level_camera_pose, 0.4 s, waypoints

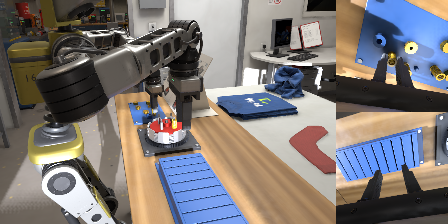R 34 266 597, 0 100 1, -23 -1 97, 40. L -70 431 1105, 0 100 0, -36 0 93, 18. Base. Camera 468, -1 37 93, 100 2 0
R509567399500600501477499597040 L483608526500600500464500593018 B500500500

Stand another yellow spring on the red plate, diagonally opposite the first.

R508567399500600500477500597040 L483600525500600500464500593000
